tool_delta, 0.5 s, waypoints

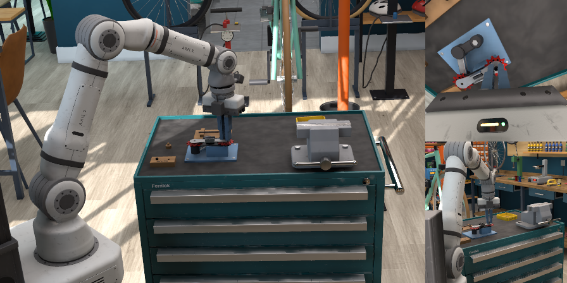R -12 786 1859, 0 100 0, 88 0 -47, 7. Base. Camera 856, -2 40 92, 100 6 0

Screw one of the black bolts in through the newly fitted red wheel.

R500499500500500523510 B500500500
